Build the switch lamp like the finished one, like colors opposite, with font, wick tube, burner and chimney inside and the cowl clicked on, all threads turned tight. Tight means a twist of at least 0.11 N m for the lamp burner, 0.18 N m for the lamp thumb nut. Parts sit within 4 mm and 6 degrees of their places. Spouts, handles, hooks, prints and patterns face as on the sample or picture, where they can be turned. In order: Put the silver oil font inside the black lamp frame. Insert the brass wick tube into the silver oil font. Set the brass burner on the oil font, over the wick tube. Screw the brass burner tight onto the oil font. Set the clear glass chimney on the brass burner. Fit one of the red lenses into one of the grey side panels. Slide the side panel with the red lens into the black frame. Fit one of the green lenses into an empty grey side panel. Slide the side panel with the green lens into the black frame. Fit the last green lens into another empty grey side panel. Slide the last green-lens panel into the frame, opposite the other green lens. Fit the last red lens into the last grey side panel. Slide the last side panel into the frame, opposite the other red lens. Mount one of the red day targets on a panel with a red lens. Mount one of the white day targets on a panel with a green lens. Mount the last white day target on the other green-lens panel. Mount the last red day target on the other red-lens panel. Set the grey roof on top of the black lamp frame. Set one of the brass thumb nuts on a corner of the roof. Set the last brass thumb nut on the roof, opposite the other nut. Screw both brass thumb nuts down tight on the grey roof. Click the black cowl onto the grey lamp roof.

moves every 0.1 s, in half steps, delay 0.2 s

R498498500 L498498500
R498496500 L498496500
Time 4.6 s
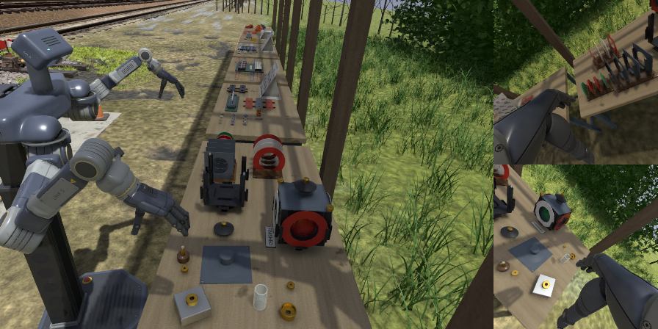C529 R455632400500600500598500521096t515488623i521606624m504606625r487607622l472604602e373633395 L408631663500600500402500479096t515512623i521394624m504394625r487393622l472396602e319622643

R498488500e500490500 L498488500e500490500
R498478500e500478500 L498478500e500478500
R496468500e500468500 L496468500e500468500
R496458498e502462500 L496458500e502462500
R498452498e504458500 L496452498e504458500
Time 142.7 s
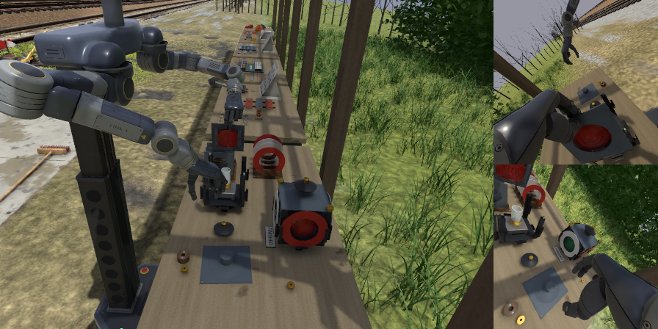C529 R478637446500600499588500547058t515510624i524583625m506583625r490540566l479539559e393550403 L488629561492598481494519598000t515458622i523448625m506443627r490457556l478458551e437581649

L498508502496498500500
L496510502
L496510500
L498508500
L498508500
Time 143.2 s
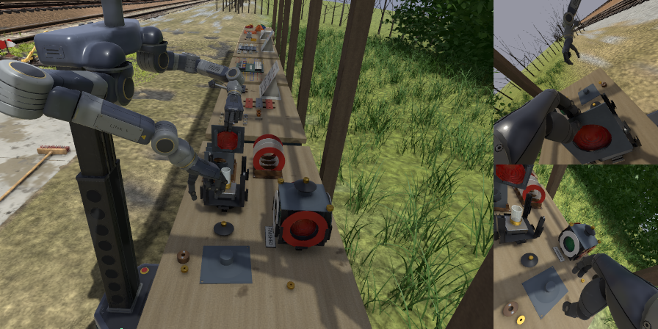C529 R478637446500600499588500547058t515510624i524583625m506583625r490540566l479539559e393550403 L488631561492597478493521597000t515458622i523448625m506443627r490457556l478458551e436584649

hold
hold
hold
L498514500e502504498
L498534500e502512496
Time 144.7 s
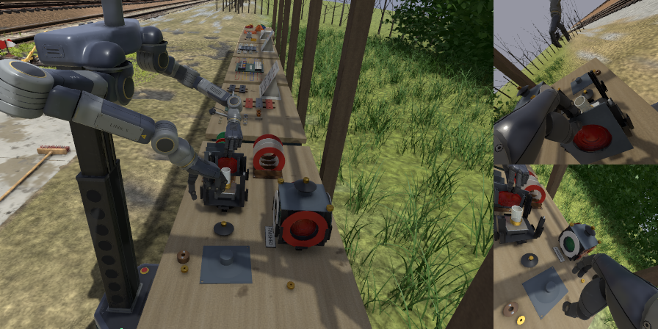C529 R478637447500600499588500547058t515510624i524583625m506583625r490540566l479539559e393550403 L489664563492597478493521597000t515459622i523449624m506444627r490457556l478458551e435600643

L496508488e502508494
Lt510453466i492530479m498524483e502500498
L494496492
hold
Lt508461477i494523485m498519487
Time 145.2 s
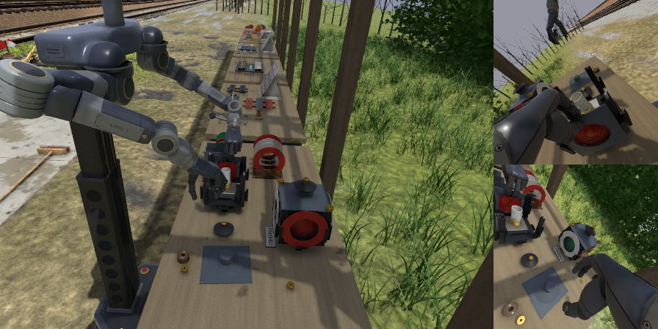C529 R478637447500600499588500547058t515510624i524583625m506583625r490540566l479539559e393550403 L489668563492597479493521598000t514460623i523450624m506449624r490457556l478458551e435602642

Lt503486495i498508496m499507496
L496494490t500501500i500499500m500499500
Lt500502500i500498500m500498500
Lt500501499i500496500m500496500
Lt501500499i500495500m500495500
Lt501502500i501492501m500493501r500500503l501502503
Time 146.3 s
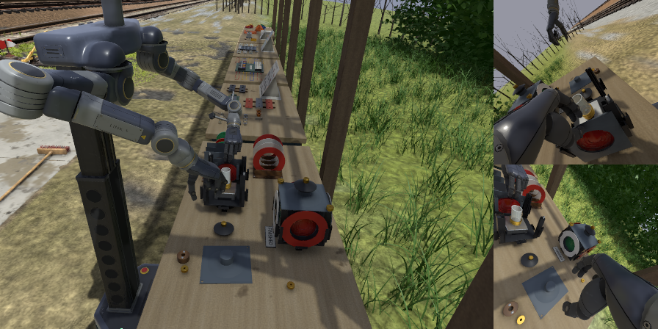C529 R478637446500600499588500547058t515510624i524583625m506583625r490540566l479539559e393550403 L489668561492597478493521597015t515469624i524440625m506439625r490459561l478459554e435602642

Lt500499500l501501503
Lr500500502
Lr500500502
Ll500499501
hold
Lt500501500i500498500m500498500r500500501
L498496500t500503500i500496500m500496500
L498492500
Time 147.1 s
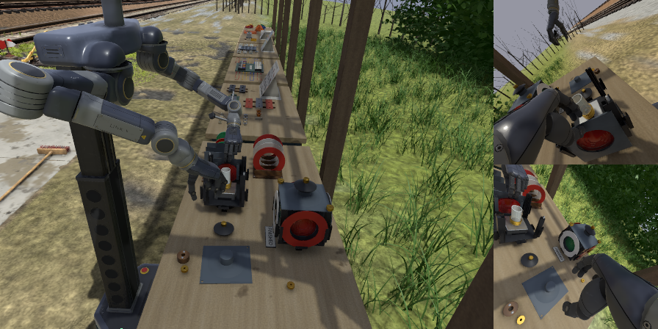C529 R478637446500600499588500547058t515510624i524583625m506583625r490540566l479539559e393550403 L489668561492597478493521597016t515469625i524438626m507438625r490459565l479461559e435602642

L498488502504502498500
L496486502512504494500
L494488500518508492500
L494494500524508492500
L496498502526508491500e542452501
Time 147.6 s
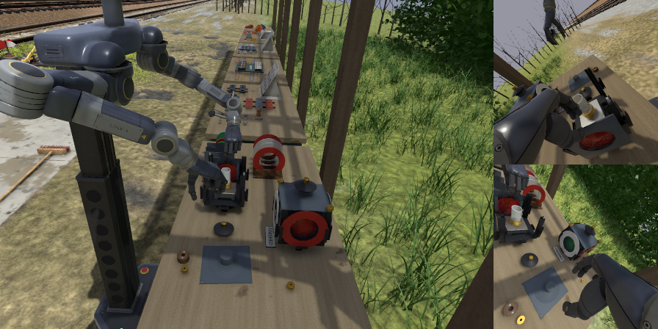C529 R478637446500600499588500547058t515510624i524583625m506583625r490540566l479539559e393550403 L488665562494599484495515599023t515472625i524434626m507434625r490459566l479461559e436600643

L496500502524508490500
L496498500516506494500
L496498500
hold
hold
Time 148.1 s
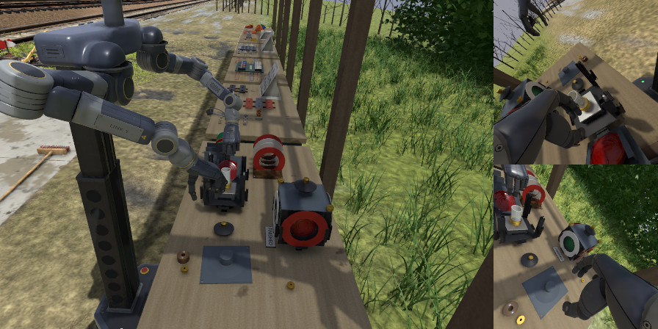C529 R478637446500600499588500547058t515510624i524583625m506583625r490540566l479539559e393550403 L488665562500600504502496600023t515472625i524434626m507434625r490459566l479461559e445589643

hold
hold
L504500514492500500500t500498500i500502500m500502500
L509500530484500502500
L517500546478500504500
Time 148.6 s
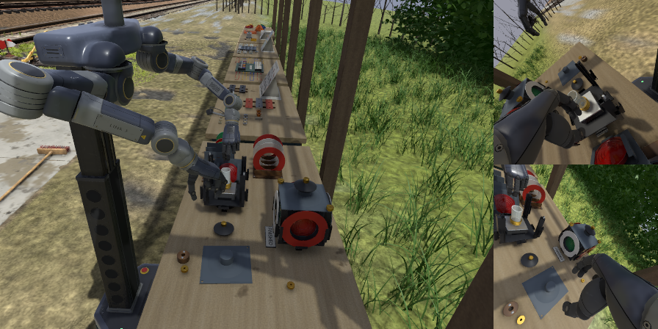C529 R478637446500600499588500547058t515510624i524583625m506583625r490540566l479539559e393550403 L488665563500600503503497600023t515472625i524434626m507434625r490459566l479461559e445589643

L521500556472502503500
L523500562468502503500e466540495
L523502562468502503500e480534492
L523502560468502503500e496530486
L523502560468502505500e510528480
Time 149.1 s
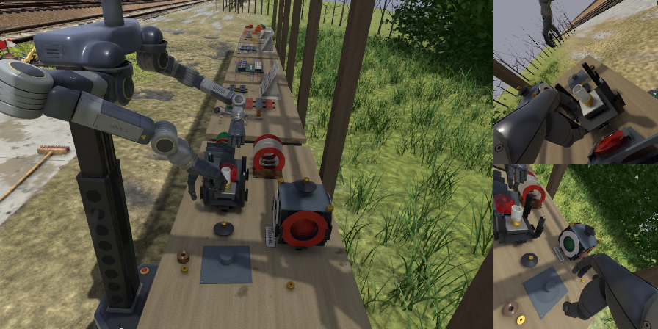C529 R477637446500600499588500547058t515510624i524583625m506583625r490540566l479539559e393550403 L494665576497598478503522598019t515470625i524436626m507436625r490459566l479461559e434599644

L525502561468502505500e526522477
L523506556470500503500e539516475
L517514546476500504500e543514469
L509522532482500504500e543516467
L502528514490500502500
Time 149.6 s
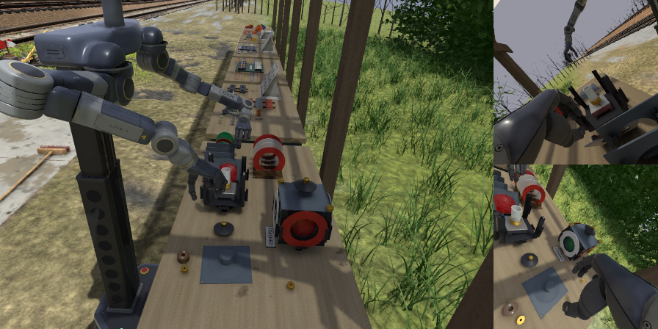C529 R478637446500600499588500547058t515510624i524583625m506583625r490540566l479539559e393550403 L500666591493587450502550587019t515470625i524436626m507436625r490459566l479461559e437605639

L496530502
L494526496
L494524496
L494524496500500500500
L494522496
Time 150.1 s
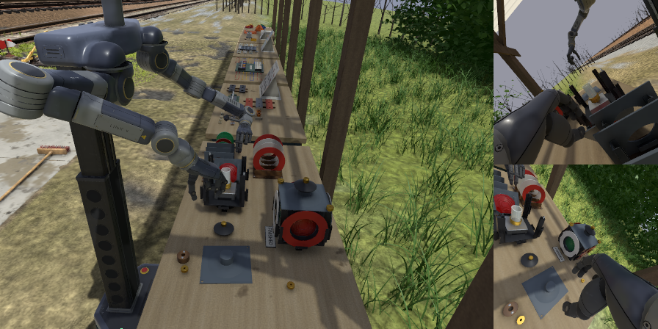C529 R478637446500600499588500547058t515510624i524583625m506583625r490540566l479539559e393550403 L501673592492583445502556583019t515470625i524436626m507436625r490459566l479461559e444609632

L494522494
L494520494
L496512498
hold
hold
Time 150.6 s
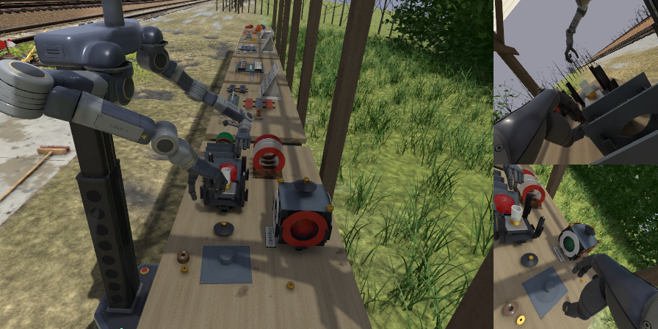C529 R478637446500600499588500547058t515510624i524583625m506583625r490540566l479539559e393550403 L500679591492583444502556583019t515470625i524436626m507436625r490459566l479461559e445612629

hold
L498508494
L496516488500502500500
L496520486
L498518486
L498514488
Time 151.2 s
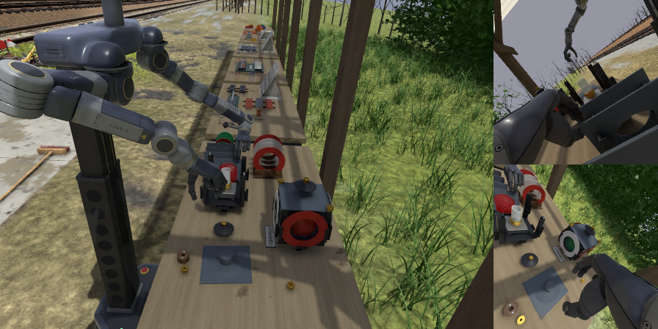C529 R478637446500600499588500547058t515510624i524583625m506583625r490540566l479539559e393550403 L500681590491583445503556583019t515470625i524436626m507436625r490459566l479461559e447613627

L498510492500500498500
hold
hold
L496500500
hold
hold
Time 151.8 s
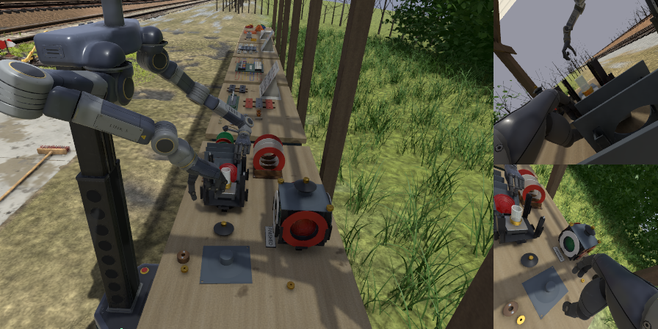C529 R478637446500600499588500547058t515510624i524583625m506583625r490540566l479539559e393550403 L500685587492583444503556583019t515470625i524436626m507436626r490459566l479461559e448614624

Lm499501500
Lt500495500i500506500
Lm500501500
Lt500495500i500506500
Lt500495500i500506500
Lt500495500i500506500
Lt500495500i500506500
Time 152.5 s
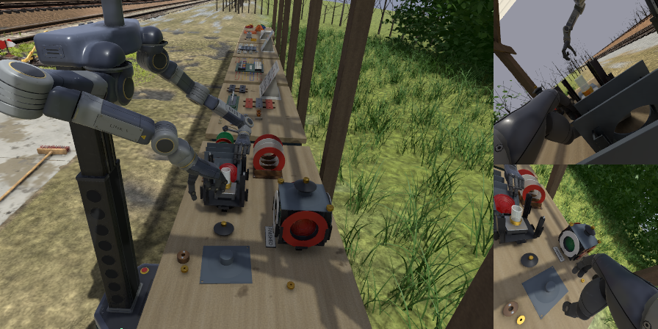C529 R478637446500600499588500547058t515510624i524583625m506583625r490540566l479539559e393550403 L500685587492583444503556583011t515465625i524442626m506436626r490459566l479461559e448615624

Lt500495500
Lt501489496i498507497m499507497
Lt504467482i495519490m499518491r500500498l500500498
Lt508451463i492528483m498528484r500500497
Lt510448457i492530481m498531482l501500497
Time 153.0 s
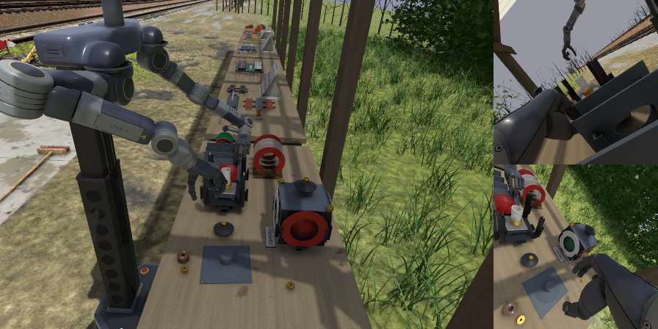C529 R478637446500600499588500547058t515510624i524583625m506583625r490540566l479539559e393550403 L500685587492583444503556583004t515461625i524447626m506436626r490459566l479461559e448615624

L498498502500502500500m498531481r500500497
Lt510449458r500500497l501499498
Ll500500498
Lr499500497l500500498
hold
